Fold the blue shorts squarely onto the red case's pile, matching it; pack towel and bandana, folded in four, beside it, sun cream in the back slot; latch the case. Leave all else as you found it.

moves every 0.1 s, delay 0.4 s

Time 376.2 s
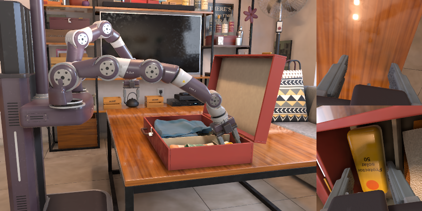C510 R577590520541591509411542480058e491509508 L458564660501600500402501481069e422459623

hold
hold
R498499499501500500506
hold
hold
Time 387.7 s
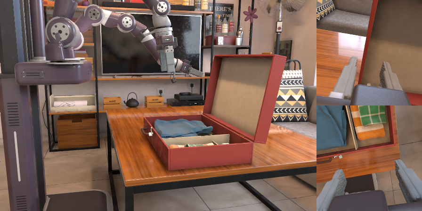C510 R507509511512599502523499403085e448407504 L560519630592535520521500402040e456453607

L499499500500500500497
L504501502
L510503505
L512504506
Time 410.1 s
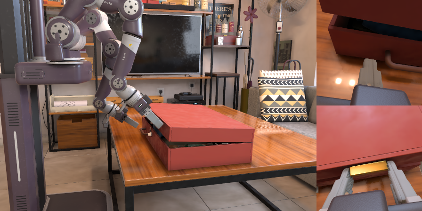C510 R499562511567573511521496402060e473452506 L472585593580557517521500402000e444486578

R499506499504497498500
R499506500503498498500
R499506499503499498500
R499506499
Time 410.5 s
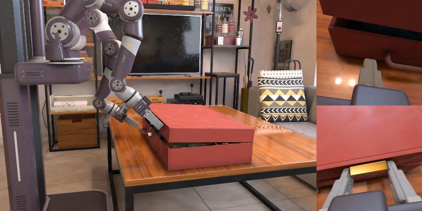C510 R499564511568572513522496402060e473455505 L472585593580557517521500402000e444486578

R499505499502499499500
R499504499502499499500
R499503499
R499502499501499500500
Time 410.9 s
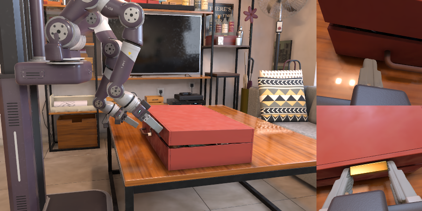C510 R498567511570569516524499403060e474460502 L472585593580557517521500402000e444486578

R499502500501499499500
hold
hold
L505500502
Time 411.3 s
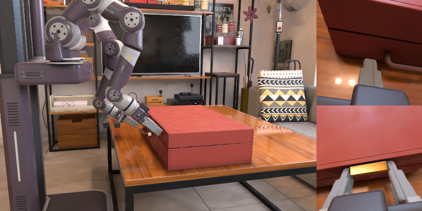C510 R498569511572568517524499403060e474464502 L472585593580557517521500402000e444486578

L510500503
L512501504
L512500504
L507500502
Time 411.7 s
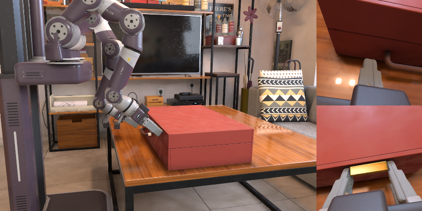C510 R498570511572567518524499403060e474465501 L472585593580557517521500402000e444486578

hold
hold
hold
hold
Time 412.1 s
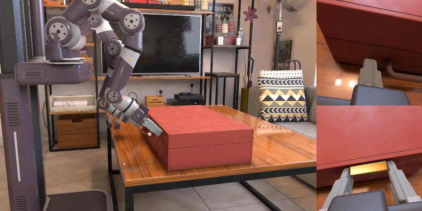C510 R498570511572567518524500403060e474465501 L477586595580557517521500402000e446486582

L502499500
L504499501
L504499501
L504500501
L504500501
L504500501
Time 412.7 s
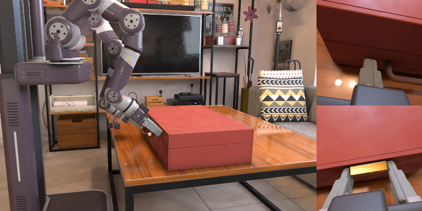C510 R498570511572567518524500403060e474465501 L478586595580557517521500402000e446486582

hold
hold
R501500500 L505498500
R503500501 L507499501
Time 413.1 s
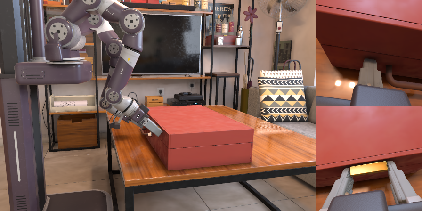C510 R498570511572567518524500403060e474465501 L479586596580557517521500402000e447486583

R505500501 L509499501
R507500502 L511498502
R509500502 L512499502
R510500502 L512499502
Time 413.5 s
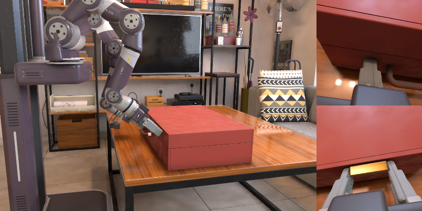C510 R498570511572567518524500403060e474465501 L479586596579558517521500402000e447486584

R511500503 L514499502
R514499504 L516499502
R514499504 L516499503
R513499504 L514499503
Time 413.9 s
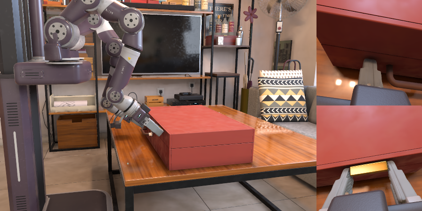C510 R499570511572567518524500403060e474464502 L481586596579558517521500402000e448485584

R512499504 L513499503
R513499504 L513499503
R516499505 L517499503
R520499506 L521499504
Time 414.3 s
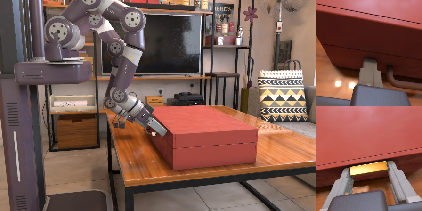C510 R503570512572568517523500403060e475463503 L485586597580558518521500402000e449485586

R522499507 L523499505
R523499507 L524499506
R524499508 L525498506
R523499508 L525498506
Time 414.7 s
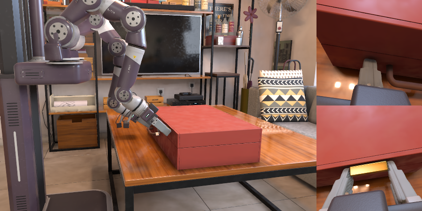C510 R508570512572568517523500403060e476463504 L489586598580558517521500402000e450485587

R523499508 L524499505
R523499508 L526498505
R524499508 L526498506
R525499508501499499500 L527498506
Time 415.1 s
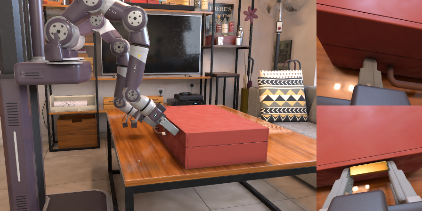C510 R515570514572568517523500403060e477462505 L497586600579558517521500402000e452484589

R526499508 L527499506
R526499508 L527498506
R527499508 L527498506
R526499508 L526498506
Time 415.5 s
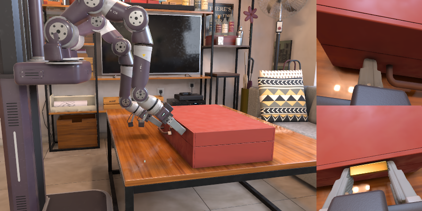C510 R522570516571568517523500403060e478462506 L504586601579558518521500402000e453484591

R525499508 L525499506
R525499507 L523498505
R520499507 L521497504
R499501500500500500500 L498499500500500500500
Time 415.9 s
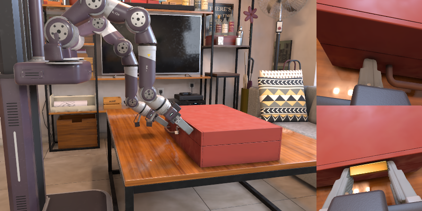C510 R530570518571568517522500403060e479463507 L512586603579558517521500402000e455485593

hold
hold
R497500498
L498499499
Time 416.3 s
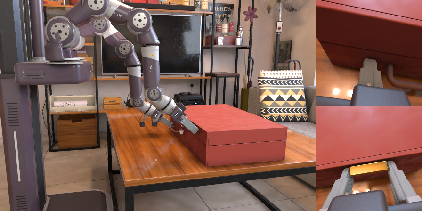C510 R535570519572567516522500402060e480463508 L518587605579558518521500402000e456486594

R498500499 L499499499
R499500499 L501499500
R501500500 L503499501
R503500500 L504499502
